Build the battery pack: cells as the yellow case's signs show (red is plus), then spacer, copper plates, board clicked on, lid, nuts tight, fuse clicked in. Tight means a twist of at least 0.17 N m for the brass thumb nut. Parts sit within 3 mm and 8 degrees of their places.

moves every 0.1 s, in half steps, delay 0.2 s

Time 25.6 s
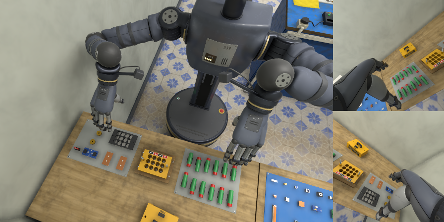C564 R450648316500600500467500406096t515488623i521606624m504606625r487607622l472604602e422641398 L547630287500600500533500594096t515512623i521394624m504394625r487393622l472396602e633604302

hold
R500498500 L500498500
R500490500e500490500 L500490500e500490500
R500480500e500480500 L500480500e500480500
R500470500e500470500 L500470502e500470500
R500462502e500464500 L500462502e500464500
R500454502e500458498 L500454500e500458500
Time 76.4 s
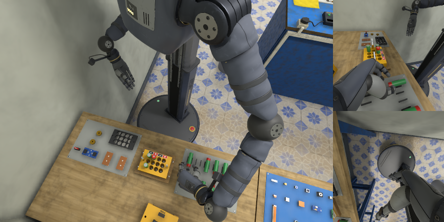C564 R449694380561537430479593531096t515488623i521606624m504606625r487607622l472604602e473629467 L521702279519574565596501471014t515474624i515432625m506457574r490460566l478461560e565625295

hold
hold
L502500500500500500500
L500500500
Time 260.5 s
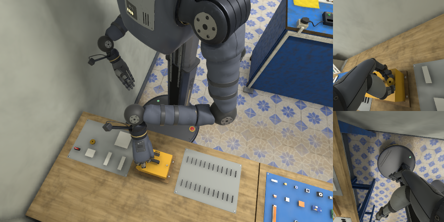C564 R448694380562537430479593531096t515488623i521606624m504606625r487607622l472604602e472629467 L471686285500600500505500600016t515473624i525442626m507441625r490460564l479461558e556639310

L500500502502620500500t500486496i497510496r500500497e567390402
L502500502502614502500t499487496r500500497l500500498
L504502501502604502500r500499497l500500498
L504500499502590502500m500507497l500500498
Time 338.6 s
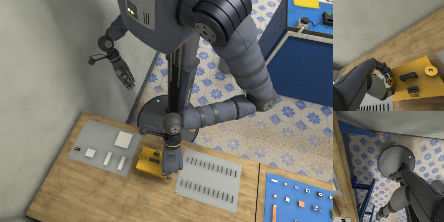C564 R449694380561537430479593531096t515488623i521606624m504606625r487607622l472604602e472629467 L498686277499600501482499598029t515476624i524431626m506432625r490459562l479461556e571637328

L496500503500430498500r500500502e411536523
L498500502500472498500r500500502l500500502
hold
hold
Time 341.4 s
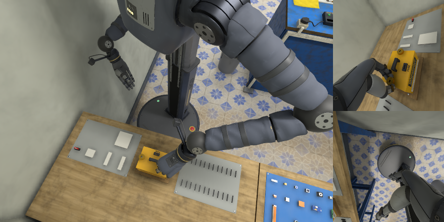C564 R449694380561537430479593531096t515488623i521606624m504606625r487607622l472604602e473629467 L497686278500600500588500548016t516470624i524440626m507439625r490459557l478459551e589598294

L500500498500442500500t500501500i500499500m500499500r500501500e503564558
L500500498500404500500t500502500i500498500m500498500
L502498498498386500500t500502500i500497500m500497500e464638621
L502498500500382498500t501503500i500496500m500496500
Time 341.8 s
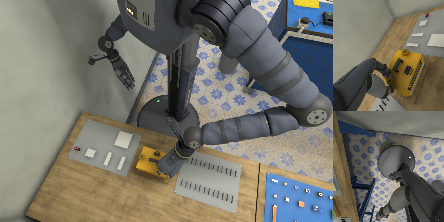C564 R449694380561537430479593531096t515488623i521606624m504606625r487607622l472604602e472629467 L497686277500600501562500578020t516473624i524439626m507437625r490459557l478459551e589611306

L498500498500382498500t500503500i499492500m500495500r500501502l500500503
L496500499500382498500t500501500i499494500r500501506l500501503e374612587
L496500501500382498500t499500500i500497500r500500505l500502506
L496500501500392498500r500500504
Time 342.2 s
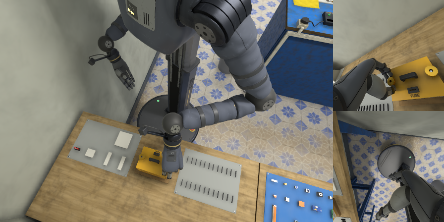C564 R449694380561537430479593531096t515488623i521606624m504606625r487607622l472604602e473629467 L498686277499600500481500598029t516476624i524431626m507432625r491460559l478459554e570638329

L496502503500432500500i500501500l501501504
L496500501500474500500r500500502
Lr500500502
hold
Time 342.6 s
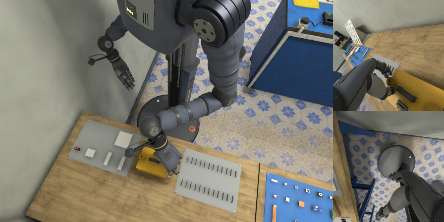C564 R448694380561537430479593531096t515488623i521606624m504606625r487607622l472604602e473629467 L497686278499600500434500575029t515475624i524431626m507431625r491460564l479461559e551647336

Lr499500502
hold
Lt500495500i500506500m499505500
L500500500500502500500
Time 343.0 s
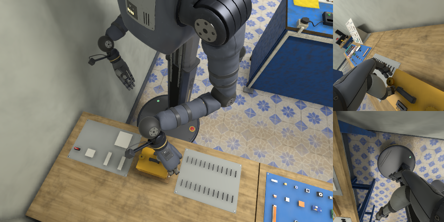C564 R449694380561537430479593531096t515488623i521606624m504606625r487607622l472604602e473629467 L497686277500600500435500576029t515475624i524432626m507431625r490460566l479461559e551647336

Lt500495500i500506500m500505500
L502500500500502500500t500501500i500506500m500505500
L502500500500504498500t500501500i500506500m500505500
Lt500498499i500502499m500500499e508498490
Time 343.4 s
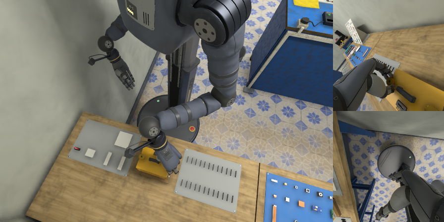C564 R449694380561537430479593531096t515488623i521606624m504606625r487607622l472604602e473629467 L497686277500600500435500576019t515472625i524439626m506437625r490460566l479461559e552647336

L500500500500506500500t500491498i499502499m500501499r500499499
L498500500500510502500t500485496i499504498m500503498r500500497l500500498
L500500500500534500500t501483496i499507498m500506498l501500497
L502500500500574500500t501485496r500500497
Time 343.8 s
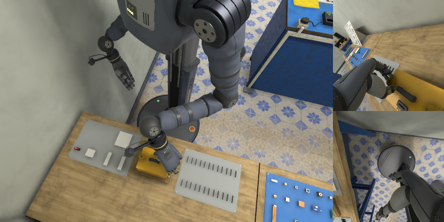C564 R448694380561537430479593531096t515488623i521606624m504606625r487607622l472604602e473629467 L497686277500600500441500581017t516471624i524440626m506438625r490460564l479461558e554646335

L502500498500604500500r500500497l501499497e626430447
L502500498500616500500t500486496r500500497
L502500498500618500500r500500497l500500498e618384406
L502500498500618502500i498507497r500499497l500500498
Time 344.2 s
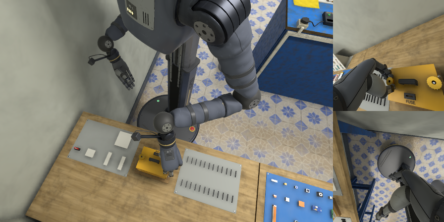C564 R449694380562537430479593531096t515488623i521606624m504606625r487607622l472604602e472629467 L497686278501600500501500600016t517471624i524440626m506439625r490460561l479460555e576633325

L500500498502618502500
L500500500502618502500t498485496r500499498l500499498
L502498498500590502500
L504498497500544502500
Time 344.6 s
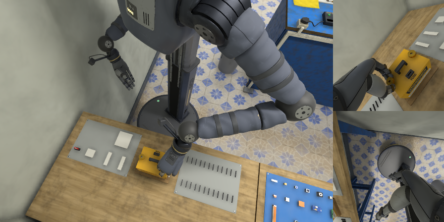C564 R449694380561537430479593531096t515488623i521606624m504606625r487607622l472604602e472629467 L497686278501600500576499565016t516471624i524440625m506439625r490459558l479460553e589605301

Lt499486496r500499499l500499499
L502500498500502500500
L501500496
Lt498486496r499499499
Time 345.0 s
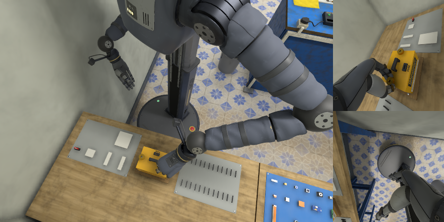C564 R449694380561537430479593531096t515488623i521606624m504606625r487607622l472604602e473629467 L497686278500600500588500548016t516470624i524440625m506439625r490458557l478459551e589598295

hold
L502500498498496500500t499493498i499504499m500503499
L502500498498490500500t501500500i500500501m500501500r501501501
L500500498500462500500t500501500i500499500m500498500e502538532
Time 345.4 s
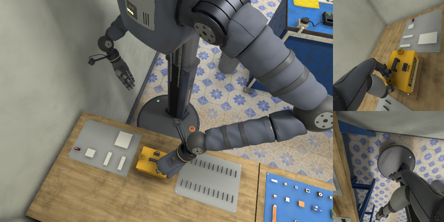C564 R449694380561537430479593531096t515488623i521606624m504606625r487607622l472604602e473629467 L497686278500600500587500550017t516471624i524439626m506438625r490458556l478459551e589599295

L500500498500422500500t500503500i500498500m500497500
L500500498500394500500t499503500i500496499m500496500
L500498500500382500500t500503500i500494500m500495500r500500502l500501501
L498498500500380498500t499502500i500495500r500501504l501503503e412638617
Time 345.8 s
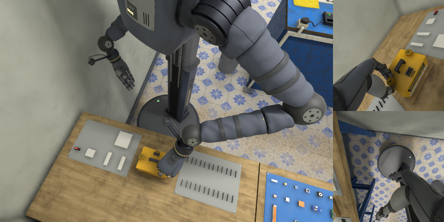C564 R449694380561537430479593531096t515488623i521606624m504606625r487607622l472604602e473629467 L498686277500600500554500584023t516474625i524437626m507435625r491459557l478459551e588615310

L498498500500382498500t499500500r500502504l501502505
L496500501500382498500r499500506
L498502500500382498500r499499504l500500503e357582560
L496500503500408498500r500499503
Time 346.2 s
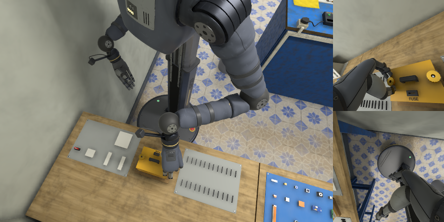C564 R449694380561537430479593531096t515488623i521606624m504606625r487607622l472604602e473629467 L498686277499600500471499596029t515475625i524432626m507432625r490460562l479461556e566640331

L496500503500454498500r500500502l500500502
hold
Ll500500502
hold
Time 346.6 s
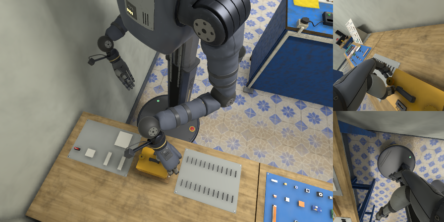C564 R448694380561537430479593531096t515488623i521606624m504606625r487607622l472604602e473629467 L497686278500600500434500575028t515475625i524432626m507432625r490460566l479461558e551647336

hold
Lt500495500i500505500m500504500
L500498498500502500500t500494500i500506500m500505500
Lt500495500i500506500m500505500
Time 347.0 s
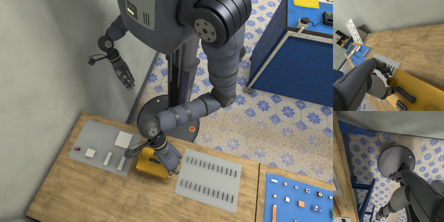C564 R449694380561537430479593531096t515488623i521606624m504606625r487607622l472604602e473629467 L497686278500600500435500576026t515474625i524433626m507433625r490460566l478461560e551647336

L502500500500504500500t499500500i500506500m500505500
L502500500500504500500i500506500m500505500
L500500500500504500500i500507499m500500499
L500500500500506500500t500491498i499503499m500502499
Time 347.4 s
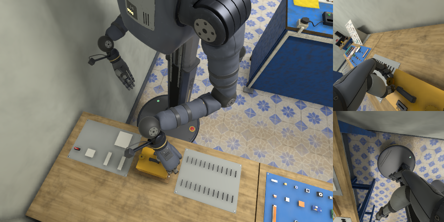C564 R449694380561537430479593531096t515488623i521606624m504606625r487607622l472604602e473629467 L498686277500600500437500577019t515474625i524441626m507439626r490460566l478461560e552647336

L498500502500518500500t501485496i499503498m499504498r500500497l501499498
L500500502500554500500
L502500500500592502500i499505498m500505498r500500497l501500497e618444457
L504500497500612502500r500500497l501500498
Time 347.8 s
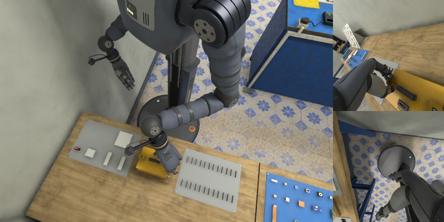C564 R448694380562537430479593531096t515488623i521606624m504606625r487607622l472604602e473629467 L497686277501600500452500588016t516471624i524441625m506438625r490460564l479460558e558644334

L504500497500618500500t499487496i498506498m500506498r500500497l500500498e628394414
L502500498500618500500t499484496i498507498r500500497l500500498
L500500498500618502500r500500497l500500498e581360383
L500500500500616502500t498484495i499508497l500499498
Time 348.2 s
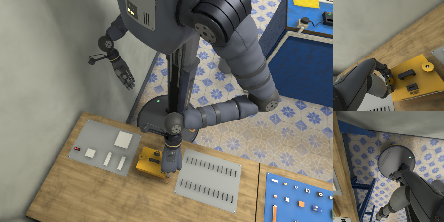C564 R449694380561537430479593531096t515488623i521606624m504606625r487607622l472604602e473629467 L497686278501600500533500595016t517471624i524440626m506440625r490460560l479460555e584624317

L502500500500608502500r500499497l500499498
L503500495500568502500
L503498495500526500500t498485496l500499498
hold
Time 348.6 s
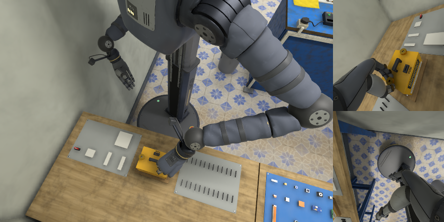C564 R449694380561537430479593531096t515488623i521606624m504606625r487607622l472604602e473629467 L497686278500600500586500550016t517470624i524440625m506439625r490459557l479459552e589599296

Lr499499499l500499499
L501500496t499489497i498506498m500505498r500499500
L499500496500492500500t500497499i499502499m500502499
L499500496500478500500t500501500i500499500m500499500r500501500l500501500
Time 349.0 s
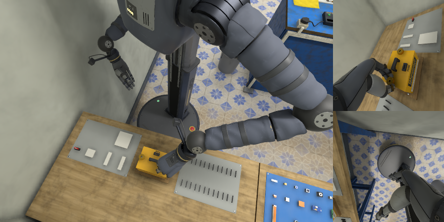C564 R449694380561537430479593531096t515488623i521606624m504606625r487607622l472604602e473629467 L497686278500600500588500548016t516470625i524440625m506438625r490458556l478458551e589599295

L500500498500442500500t500502500i500498500m500498500r500501500e503564558
L500500498500406500500t500503500i500497500m500497500
L500500498500386500500t500503500i500496500m500496500
L500500498498382500500t500503500i500494500m500495500r500501502l501500501e428642624
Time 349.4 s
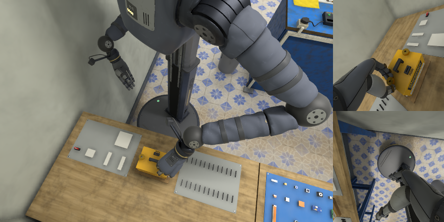C564 R449694380561537430479593531096t515488623i521606624m504606625r487607622l472604602e473629467 L497686278500600500563500578022t516473625i524437625m506436625r490459556l478459551e589611307

L498498498498380498500t499501500r500501506l501501505
L498500500500380498500r500500505e373610590
L498500500500382500500r500500503
L498500500500390498500r500499504l500500502
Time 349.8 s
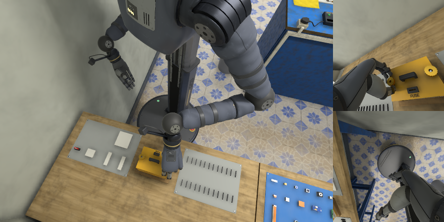C564 R449694380561537430479593531096t515488623i521606624m504606625r487607622l472604602e473629467 L498686277500600500481500598029t515475625i524431625m506431625r490460561l479460555e570638330

L496500503500430498500
L496498503500472498500r500500502l500500502e464514501
Lr500500501
Ll500500502
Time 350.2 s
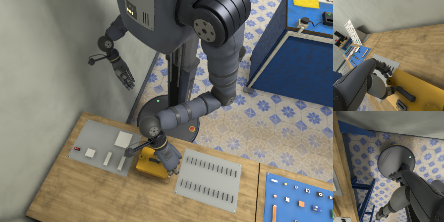C564 R448694380561537430479593531096t515488623i521606624m504606625r487607622l472604602e473629467 L497686278500600500434500576029t515475625i524431625m506431625r490459565l478460557e551647337

hold
hold
L498500498500502500500t500494500i500505500m500505500l501501500
hold
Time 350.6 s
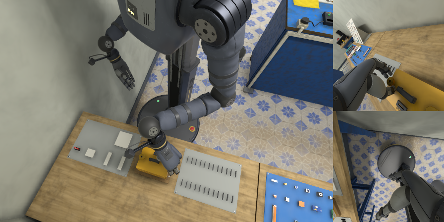C564 R449694380561537430479593531096t515488623i521606624m504606625r487607622l472604602e473629467 L497686278500600500434500575029t515475625i524431625m506431625r490459565l478460559e551647336

L502500500500504500500t500494500i500506500m500505500
L502500500t500499500i500506500m500505500
L502500500500504500500t500500499i500506500m500505500
L500502500500504500500i499506500m500501500
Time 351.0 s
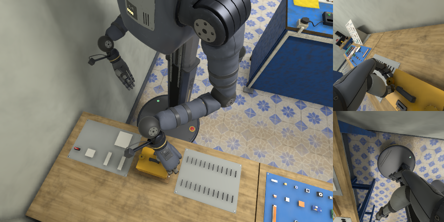C564 R449694380561537430479593531096t515488623i521606624m504606625r487607622l472604602e473629467 L497686277500600500436500577019t515472625i524438626m506437626r491460565l479461559e552647336

L500502500500506500500t500492498i499501499m500502499
L500500500500516500500t501485497i499503498m500504498r500500498l500499498
L500500500500554500500t501483496i499504498m500506497r500500497l500500497
L502500498500594502500t500486497m500505498e616444459
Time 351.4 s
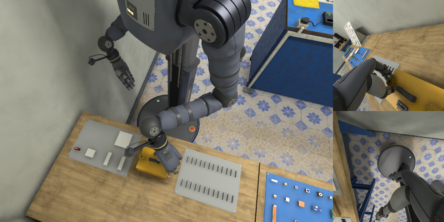C564 R449694380561537430479593531096t515488623i521606624m504606625r487607622l472604602e473629467 L497686277500600500441500581017t516471625i524440625m506438626r491460565l479461559e554646336

L504500499500612502500t500486496i499505498m500506497r499500497l501500498
L502500498500616500500t499484495i499506498m500507497r499500497l501499498e628394414
L502500498500618500500l501499498
L502500498500618500500r500499497l500500498
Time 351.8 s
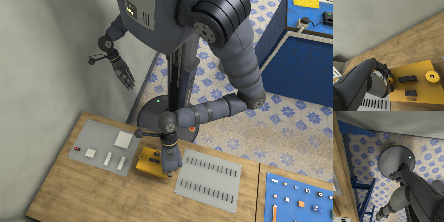C564 R449694380561537430479593531096t515488623i521606624m504606625r487607622l472604602e473629467 L497686278500600500511500599016t517470625i524440625m506439625r490460561l479460555e578631324

L500500498500618502500l500500498
L500500498500610502500r500499497l500500498
L501498496500570502500
hold
